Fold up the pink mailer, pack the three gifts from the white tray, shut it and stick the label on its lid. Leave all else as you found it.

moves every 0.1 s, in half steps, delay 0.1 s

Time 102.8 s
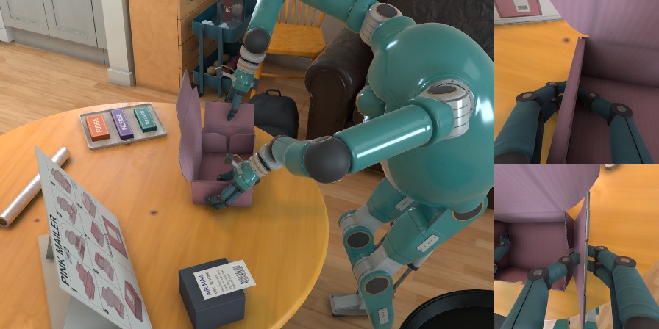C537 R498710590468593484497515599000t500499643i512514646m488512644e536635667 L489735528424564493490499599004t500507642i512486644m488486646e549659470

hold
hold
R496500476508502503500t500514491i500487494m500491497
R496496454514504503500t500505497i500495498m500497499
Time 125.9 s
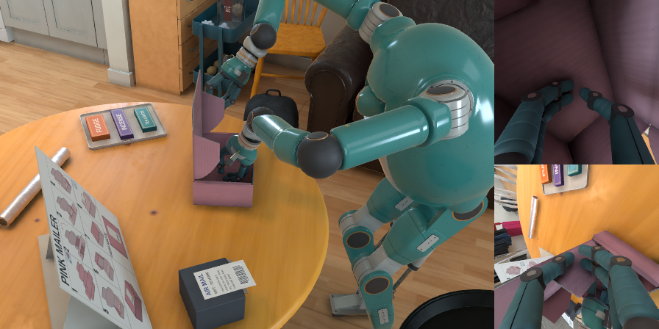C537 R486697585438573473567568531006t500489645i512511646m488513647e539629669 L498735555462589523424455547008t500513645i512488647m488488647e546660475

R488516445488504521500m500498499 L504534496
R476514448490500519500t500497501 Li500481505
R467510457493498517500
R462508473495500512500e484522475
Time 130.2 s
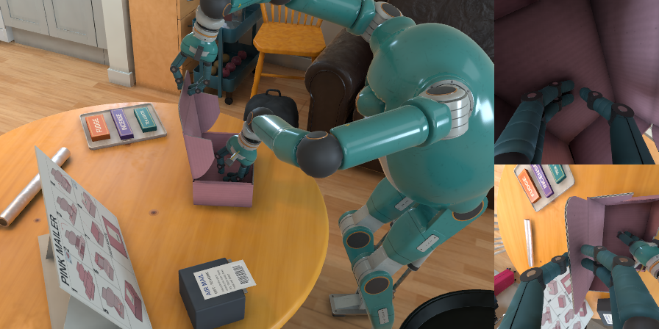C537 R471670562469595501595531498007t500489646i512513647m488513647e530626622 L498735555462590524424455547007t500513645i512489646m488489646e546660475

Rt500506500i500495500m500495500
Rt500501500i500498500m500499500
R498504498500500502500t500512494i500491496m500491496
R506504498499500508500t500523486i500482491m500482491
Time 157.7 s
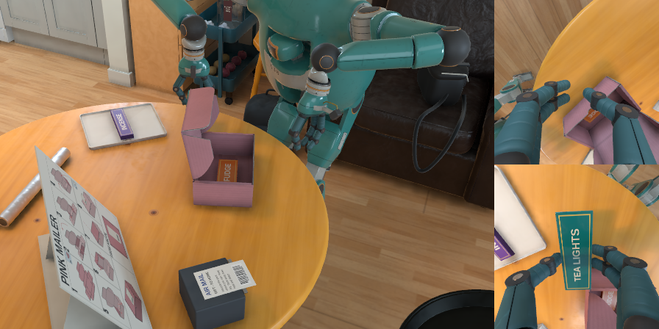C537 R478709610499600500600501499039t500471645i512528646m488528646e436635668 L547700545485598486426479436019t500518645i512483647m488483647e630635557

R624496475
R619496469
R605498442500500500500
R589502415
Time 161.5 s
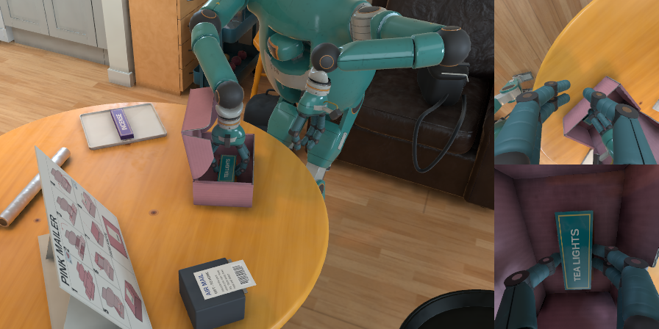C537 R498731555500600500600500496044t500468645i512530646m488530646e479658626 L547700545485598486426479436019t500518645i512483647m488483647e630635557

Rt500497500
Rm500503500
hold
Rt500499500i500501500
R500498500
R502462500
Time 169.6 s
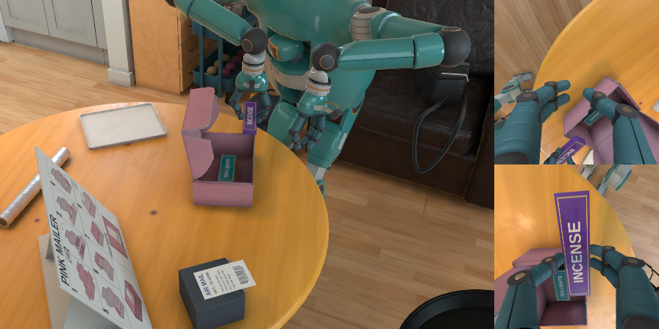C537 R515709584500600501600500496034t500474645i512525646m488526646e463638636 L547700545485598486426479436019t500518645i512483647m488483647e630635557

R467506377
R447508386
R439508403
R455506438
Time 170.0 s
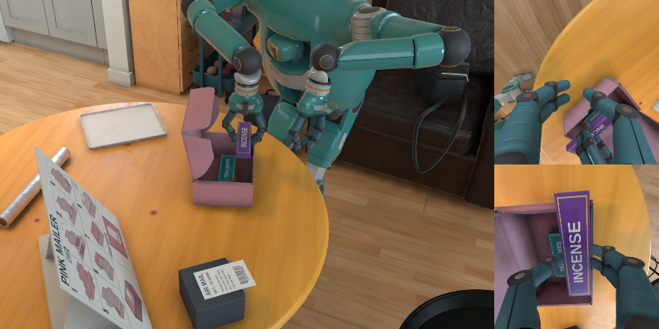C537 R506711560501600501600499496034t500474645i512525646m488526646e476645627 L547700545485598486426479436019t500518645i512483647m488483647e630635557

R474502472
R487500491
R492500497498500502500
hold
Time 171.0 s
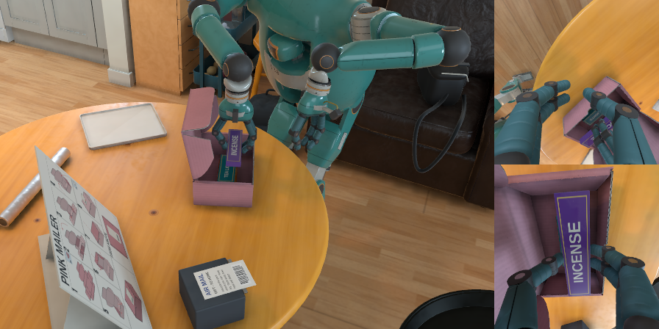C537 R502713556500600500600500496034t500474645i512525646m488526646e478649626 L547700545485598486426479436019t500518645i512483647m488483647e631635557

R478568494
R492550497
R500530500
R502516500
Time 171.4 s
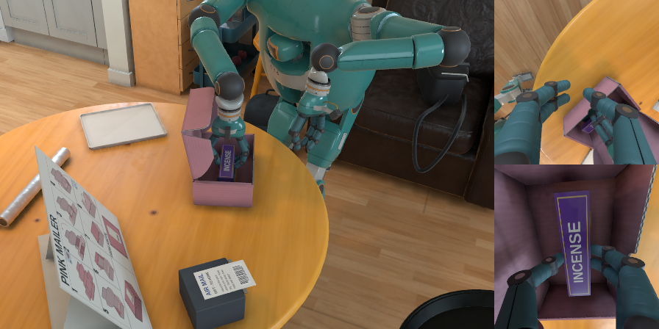C537 R498726555500600500600500496034t500474645i512525646m488526646e479656626 L547700545485598486426479436019t500518645i512483647m488483647e631635557

hold
hold
R500500500
hold
hold
hold
R500500500
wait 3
Rt500515496m500488497
Rt500507498i500494499m500494499
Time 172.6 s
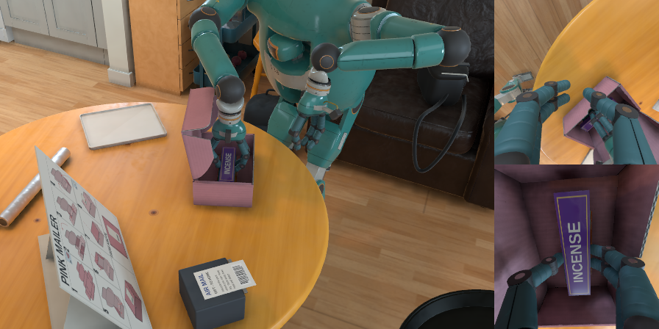C537 R499727555500600500600500496034t500474645i512525646m488526646e479656626 L547700545485598486426479436019t500518645i512483647m488483647e631635557

Rt500500499i500501500m500501500
Rt500499500i500502500m500502500
Rt500498500i500503500m500503500
Rt500497500i500503500m500503500
Rt500496500i500503500m500503500
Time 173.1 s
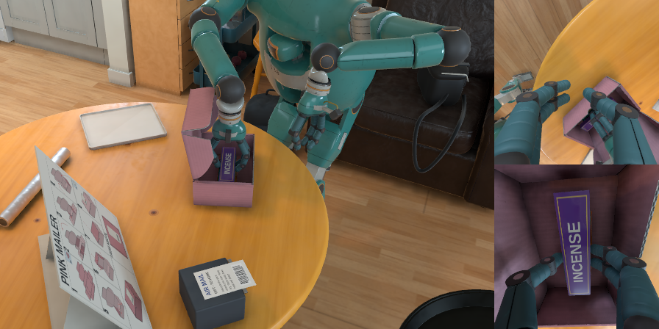C537 R499727555500600500600500496040t500471645i512528647m488528647e479656626 L547700545485598486426479436019t500518645i512483647m488483647e631635557

Ri500503500
Rm500502500
hold
Ri500501500
R508474503
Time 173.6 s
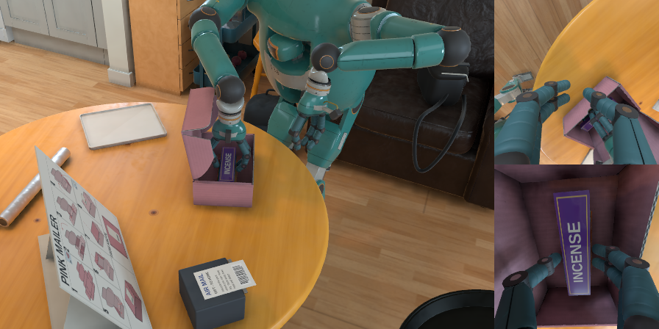C537 R499727555500600500600500496046t500468645i512531647m488531647e479656626 L547700545485598486426479436019t500518645i512483647m488483647e631635557

R522432506
R534406507
R538404507
R518398499
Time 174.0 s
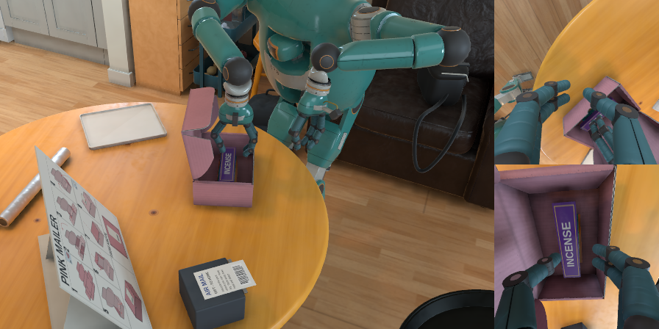C537 R505709557500600500600500496046t500468645i512531647m488531647e479645626 L547700545485598486426479436019t500518645i512483647m488483647e631635557

R489386491
R473376490
R474372496
R468388504500498500500t500499500
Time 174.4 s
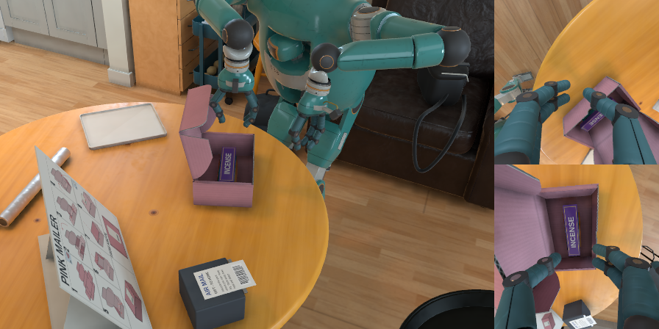C537 R501682555500600500600500496046t500468645i512531647m488531647e484633627 L547700545485598486426479436019t500518645i512483647m488483647e631635557

R449418510500492502500
R416446522502486500500
R387462535502484500500
R376476543500482500500
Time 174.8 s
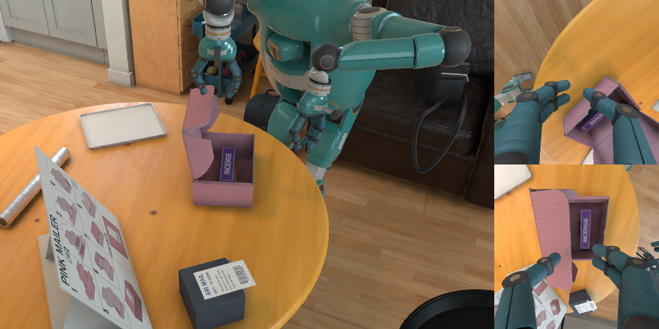C537 R484668560500600500600500505047t500467645i512532647m488531647e476626632 L547700545484598486426479436019t500518645i512483647m488483647e631635557

R378488545500478500500
R384496545502476500500
R388498546502476500500
R388498548502476500500
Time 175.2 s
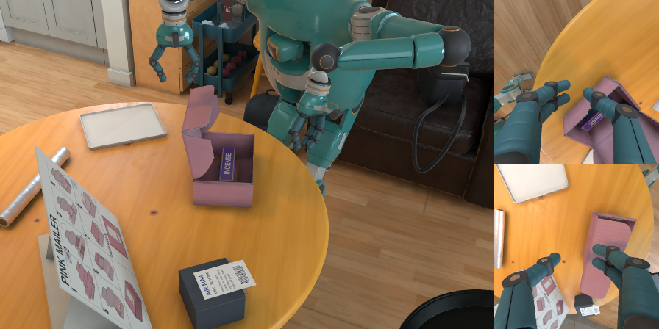C537 R458666570500600500597500523047t500467645i512532647m488531647e460626642 L547700545484598486426479436019t500518645i512483647m488483647e631635557

R386498551500476500500
R417500540500482502500
R465498517
hold
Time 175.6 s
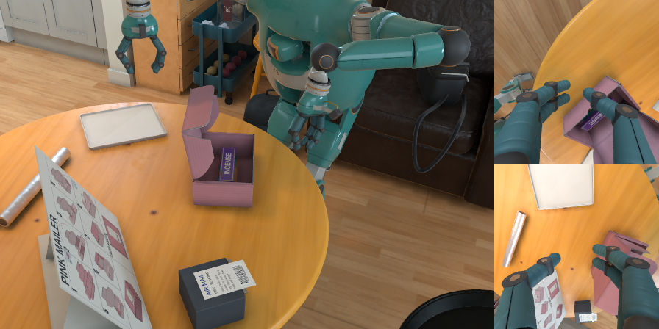C537 R440666578500600500594500535047t500467645i512532647m488531647e452626649 L547700545485598486426479436019t500518645i512483647m488483647e631635557

hold
hold
hold
hold
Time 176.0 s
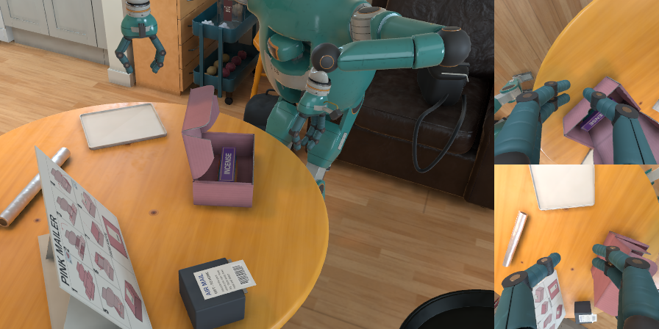C537 R440666578500600500594500535047t500467645i512532647m488531647e453626649 L547700545485598486426479436019t500518645i512483647m488483647e631635557

B500502499
B500505497
B500508496
B500511494
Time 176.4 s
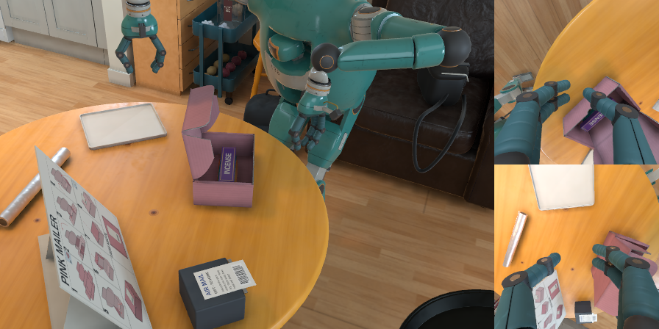C537 R441666578500600500594500534047t500467645i512532647m488531647e454626648 L548700544485598486425479437019t500518645i512483647m488483647e631635555

B501514492
B501517491
B501520489
B501522487
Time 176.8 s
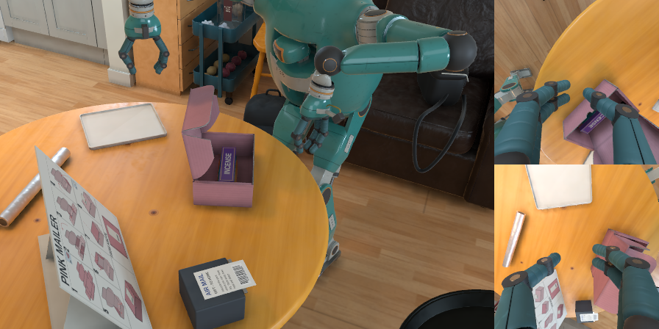C537 R444666576500600500595500531047t500467645i512532647m488531647e458626647 L549700540484598487424479439019t500518645i512483647m488483647e633635548

B501525486
B500527485
B501529484
B501531483
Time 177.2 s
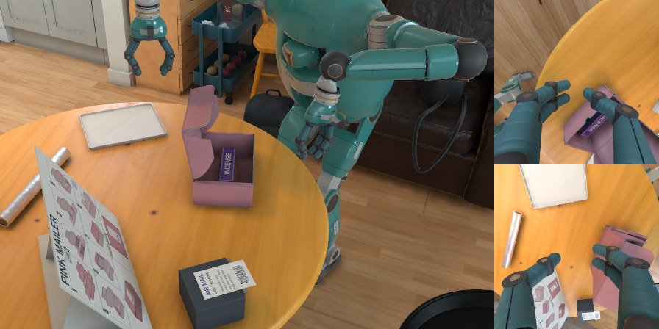C537 R448666574500600500596500527047t500467645i512532647m488531647e466626644 L552700533484598488421479442019t500518645i512483647m488483647e636635538

B501533482
B501535481
B502536480
B502537480
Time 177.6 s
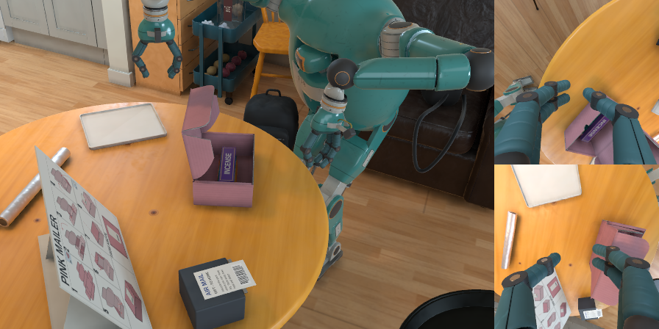C537 R454666571500600500598500521047t500467645i512532647m488531647e475626640 L555700524483598489418479447019t500518645i512483647m488483647e639635524

B502537479
B502538479
B501539478
B501539478
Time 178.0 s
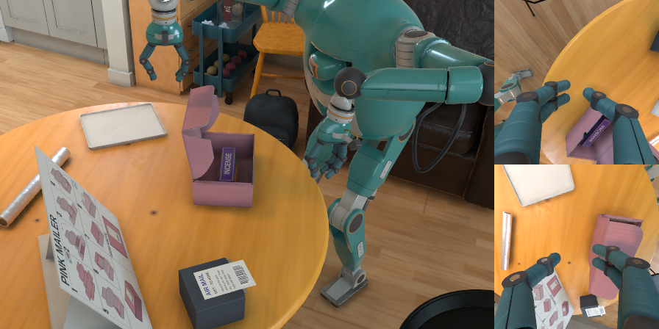C537 R459666567500600500599500515047t500467645i512532647m488531647e485626634 L557700513482598490414479453019t500518645i512483647m488483647e641635508

B502538479
B502538479
R498502500 B502537479
B501536480
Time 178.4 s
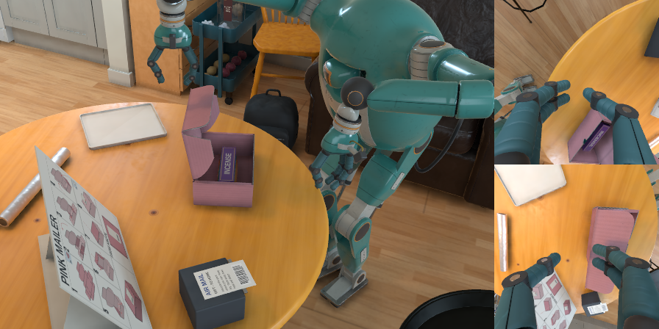C537 R464666563500600500600500508047t500467645i512532647m488531647e495626629 L558700503481598491411479458019t500518645i512483647m488483647e642635492

B501535481
B501534481
B501533482
B501531483
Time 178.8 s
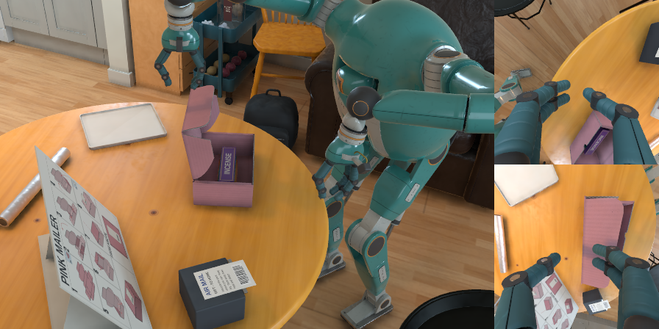C537 R469666559500600500600500503047t500467645i512532647m488531647e504626623 L560700494481598492409479463019t500518645i512483647m488483647e642635478

B501528484
B501526486
B501523487
B501521488
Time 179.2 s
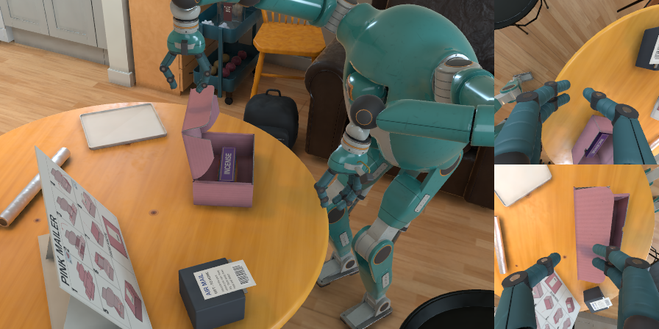C537 R473666556500600500600500498047t500467645i512532647m488531647e510626618 L560700486481598493408479468019t500518645i512483647m488483647e642635467

B501519490
B501516492
B500512493
B500509494
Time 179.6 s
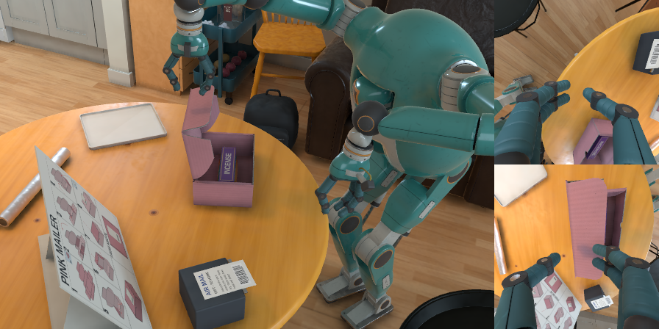C537 R475666554500600500600500495047t500467645i512532647m488531647e513626615 L560700482480598494407479470019t500518645i512483647m488483647e641635460

B500507496
hold
hold
hold
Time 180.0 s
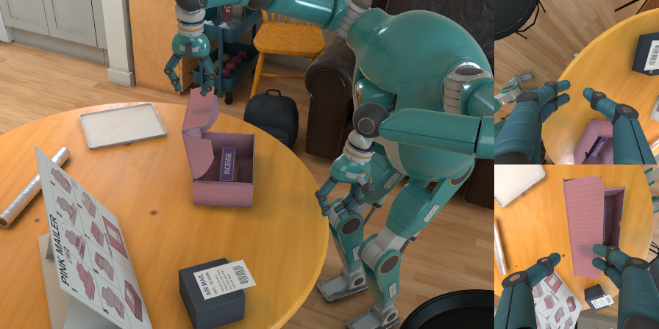C537 R475666553500600500600500495047t500467645i512532647m488531647e514626614 L560700481480598494407479471019t500518645i512483647m488483647e641635459

hold
hold
hold
R511540509500496496500t500501500i500499500m500499500
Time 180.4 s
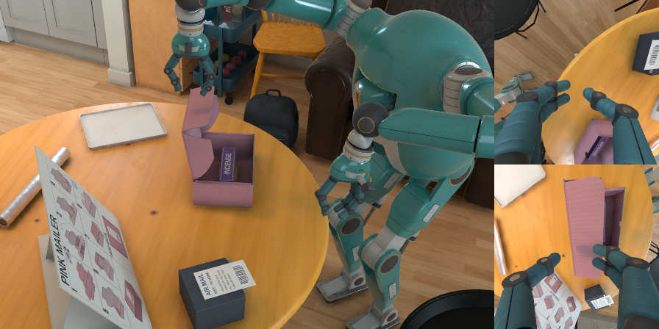C537 R475666554500600500600500495047t500467645i512532647m488531647e514626614 L560700481480598494407479471019t500518645i512483647m488483647e641635459

R521580518501494492500t500506499i500495499m500495499
R515582515498496494500t500501500i500499500m500499500
R506562504t500507499i500494499m500494499
R502548500t500512497i500490498m500490498
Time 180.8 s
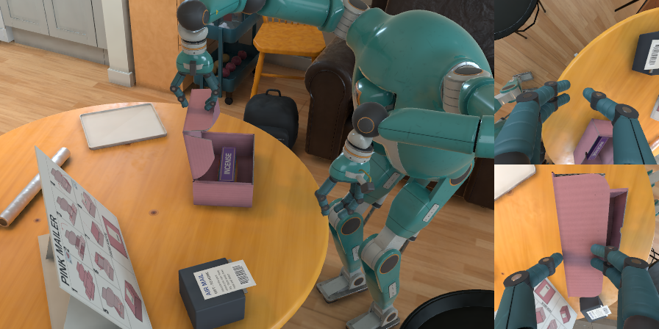C537 R478681556503600499600497498041t500471645i512529646m488529646e510634622 L560700481480598494407479471019t500518645i512483647m488483647e641635459

R508538499502500502500
R538526499501500508500t500504500i500496500m500496500
R570520499501500516500m500498501
R580520500500500522500t500498502m500500501
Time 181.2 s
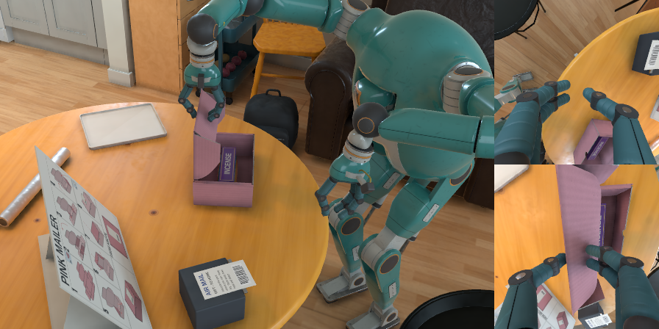C537 R486687556496600500600504497027t500478644i512522645m488522645e508634627 L560700481480598494407479471019t500518645i512483647m488483647e641635459

R574526498500500526500m500500501
R564534497500498526500i500500501m500501501
R556540498500498524500i500501501
R548544500500500522500t500501500
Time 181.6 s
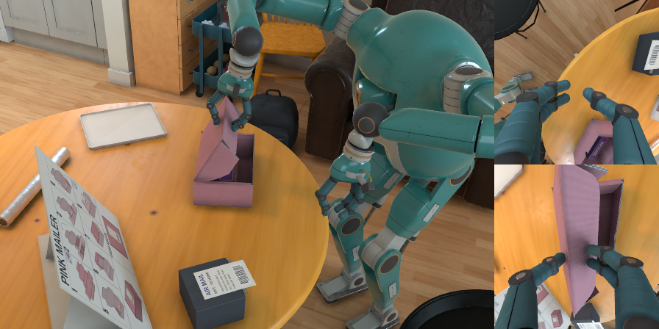C537 R500694555476597500597524498030t500476645i512523646m488523647e508633629 L560700481480598494407479471019t500518645i512483647m488483647e641635459

R540546499500500520500t500500501
R532546498501500516500
R524546500501500510500
R516540501t500501500e501510484
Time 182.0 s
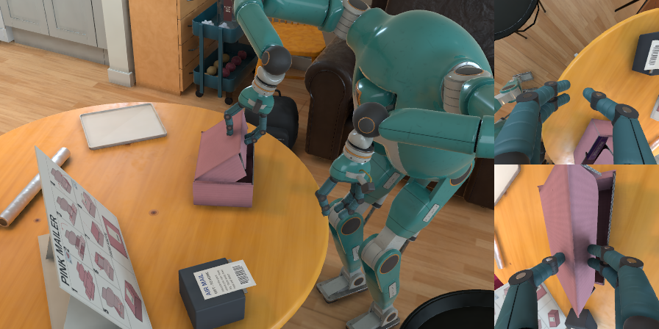C537 R507703555463593500593537497032t500475646i512524647m488524647e509635625 L560700481480598494407479471019t500518645i512483647m488483647e641635459

R510536501502500498500
R506530500501500492500i500499500
R504526500501500488500
R500518500501500486500t500499500
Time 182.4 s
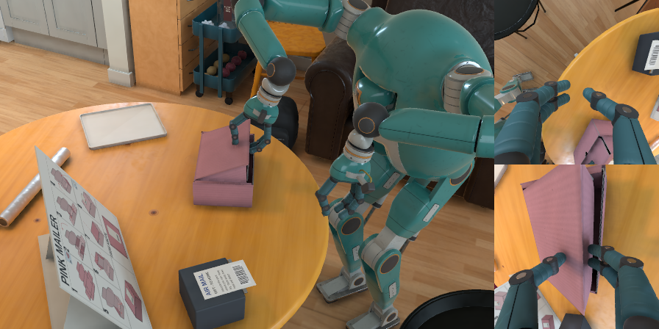C537 R510709555467594500594533498032t500476645i512525647m488525647e508638624 L560700481480598494407479471019t500518645i512483647m488483647e641635459

R500514500499500486500m500499499
R498508500499500490500
hold
Rm500499500
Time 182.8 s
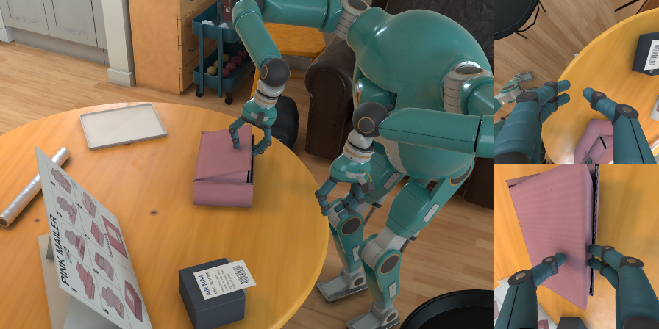C537 R511711555474596500596526498033t500475645i512525647m488525647e508639625 L560700481480598494407479471019t500518645i512483647m488483647e641635459

hold
Ri500499499 L492498495
R496502500500500496500i500499500m500499500 L462490477497498508500
R494502500500500494500t500499500i500501500m500501500 L427480454495496516500
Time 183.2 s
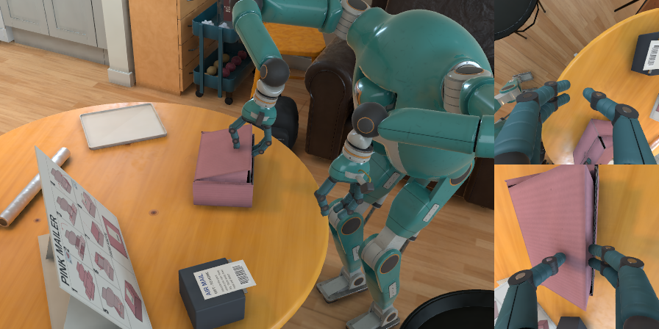C537 R511711555475597500597525498033t500475645i512525647m488525647e508639625 L556699479478597493407477470019t500518645i512483647m488483647e639635459

R494502500501500492500t500498500i500502500m500502500 L414476445493496517500
R496502500501500492500t500496500i500503500m500503500 L408474443490496519500
R498500500501500488500t500494501i500504500m500504500 L397476436490494525500
R500498500501500484500t500485501i500512500m500511500 L389480429487492533500e456510505
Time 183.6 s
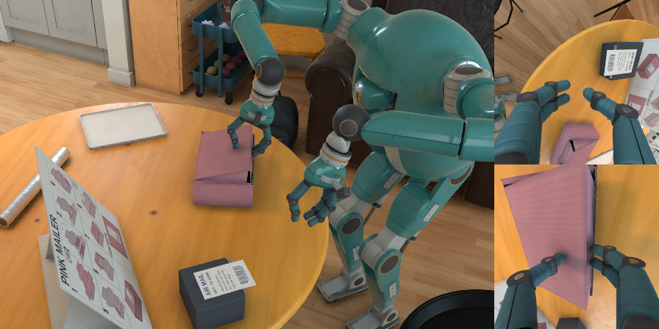C537 R511711555481598500598519498039t500472645i512529647m488529647e507640626 L536694465464592486413461469019t500518645i512483647m488483647e630637459

R502498498499500482500t500476500i500517500m500516500 L406488441485492537500
R504498498499500484500t500477499 L433498459487492537500
R506498500499500488500t500483498i500508499 L466526477490494529500
R506502500501500490500 L488554493495498518500
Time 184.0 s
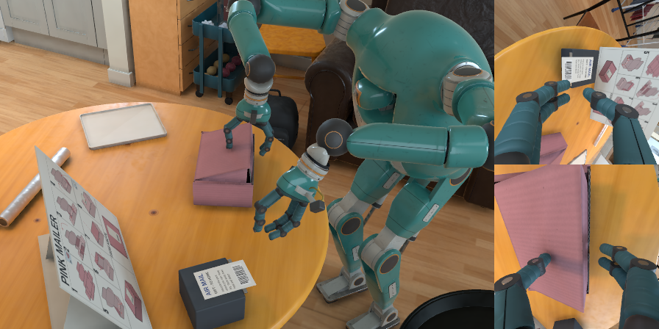C537 R512711555492600500600508498079t500447645i512544647m488543647e507642628 L520694455444579476427439469019t500518645i512483647m488483647e626641459

R506506498501502490500 L498550500497500510500
R508510499501500492500t500500501 L500530500
R510516501498500494500t500503501
R512520501498500494500t500506501 L500504502
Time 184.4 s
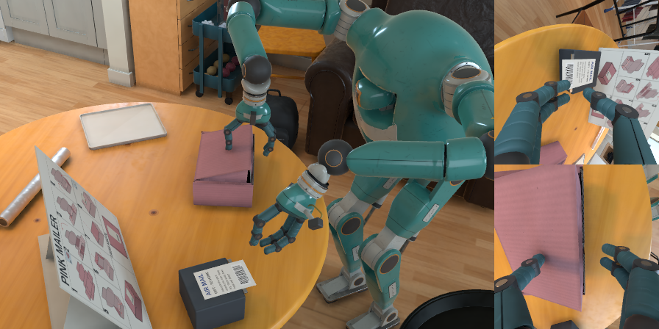C537 R514712555498600500600502498085t500443644i512545647m488544647e506644628 L519701455441577475430436469019t500518645i512483647m488483647e627644458

R510524501t500508501
R510526499t500509501
R506524498t500509501
R502520500t500509501
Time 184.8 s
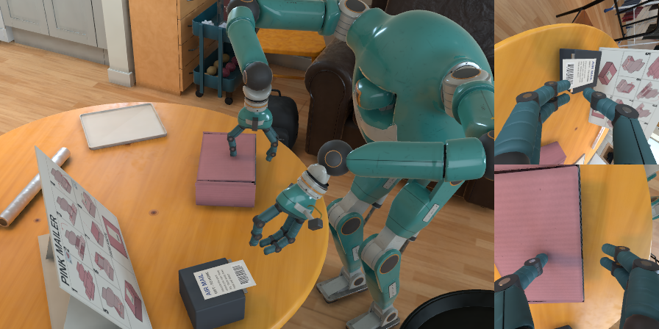C537 R516717555499600500600501498078t500449645i512545647m488544647e506647628 L519702455441577474430436469019t500518645i512483647m488483647e627644458

R502514500t500508500
Rt500507500
Rt500507500
Rt500508501
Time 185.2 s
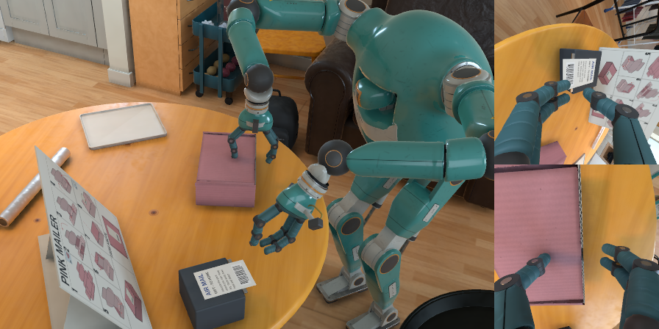C537 R515718555498600499600502497076t500452645i512545647m488544647e506647627 L519702455441577474430436469019t500518645i512483647m488483647e627644458

L498506498500500502500
Rt500508501 L496538496495502510500
L494572494493504517500
Rt500509500 L487584491492504519500e500544496
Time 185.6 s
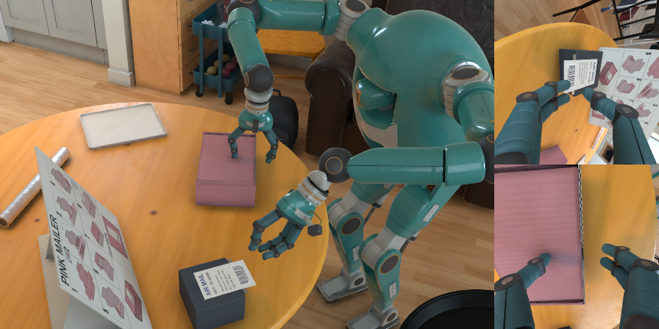C537 R515718555497600499600503497076t500452646i512545647m488544647e506647627 L519710454436572473434430472019t500518645i512483647m488483647e627649458

L477572490492502519500
L475542490495500512500
Rt500509500 L477514490
R504510502 L481498490500500502500
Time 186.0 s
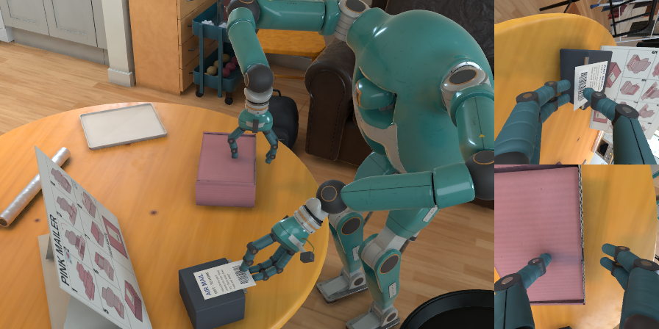C537 R515718555497600499600503497075t500453645i512545647m488544647e506647627 L513719452429565471440424475019t500518645i512483647m488483647e624656458

L485496493
Rt500509500
hold
Rt500509501
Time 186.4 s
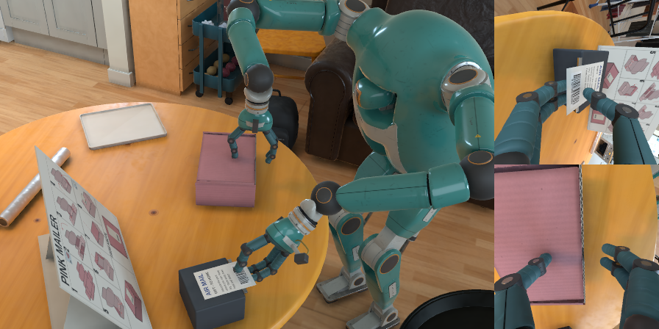C537 R515718555497600499600503497074t500453645i512545647m488544647e506647627 L511719451429564471441423475019t500518645i512483647m488483647e622656458

hold
Rt500510500i500496500m500496499 Lt500496500i500505500m500504500
Rt500506500i500495500 Lt500495500i500506500m500505500
R504508500t500505500i500495500m500495500 Lt500495500i500506500m500505500
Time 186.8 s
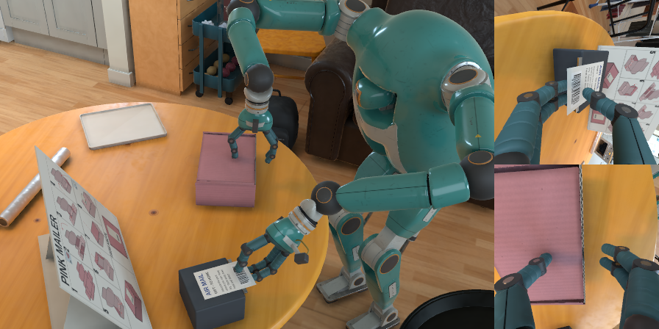C537 R515718555497600499600503497071t500454646i512543647m488541646e506646628 L511719451429564471441423475013t500515646i512486647m488485647e623656458

R506504500t500505500i500495500m500495500 Lt500495500i500506500m500505500
R504498500i500495500m500495500 Lt500495500i500506500m500505500
R502484500i500495500m500495500 Lt500495500i500506500m500505500
R500468502498496498500t500505500i500495500m500495500 Lt500495500i500505499m500505500
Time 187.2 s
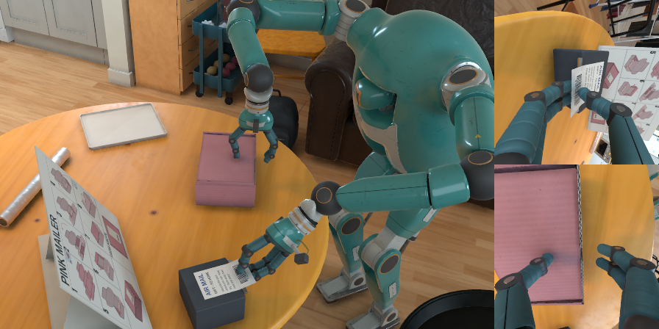C537 R516716555499600500600501498062t500458646i512537647m488536646e506646628 L511719451429564471441423475001t500510646i512492647m488491647e623656458

R493458510491474509500t500505500i500495500m500495500 Lt500499500i500502499m500503500
R484456525482450521500t500505500i500495500m500495500e499464560 Lt500498498i500503498m500501499
R464456555478432530500t500505500i500495500m500495500e502464606
R443458586479422539500t500505500i500495500m500495500 Li500502499m500500499
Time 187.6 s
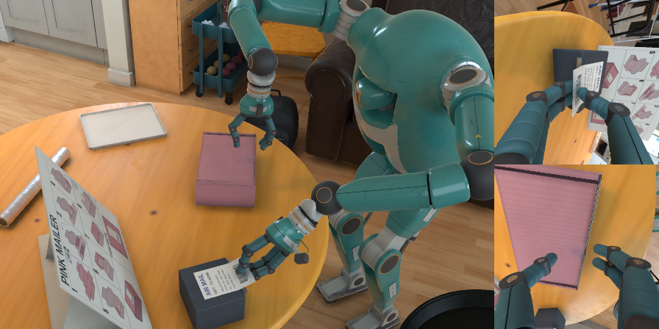C537 R511707561487598486594517530051t500463646i512532647m488530647e506639642 L511719451429564471441423475000t500509645i512494646m488493646e622656458

R427462609483422543500t500505500i500495500m500495500 L500502500
R423464614487432543500t500505500i500495500m500495500
R448478580492456531500t500505500i500495500m500495500
R475490538497480516500t500505500i500495500m500495500
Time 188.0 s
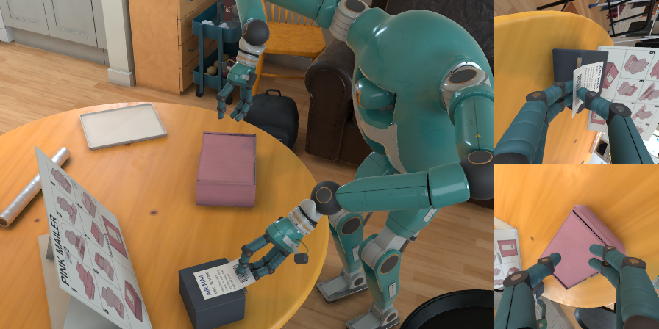C537 R496699582470589465561546565039t500469646i512526647m488525646e515637676 L511719451429564471441423475000t500509645i512493647m488493646e622656458

R489498511t500505500i500495500m500495500
Rt500505500i500495500m500495500
R500500500500500500500t500505500i500495500m500495500
Rt500505500i500495500m500495500
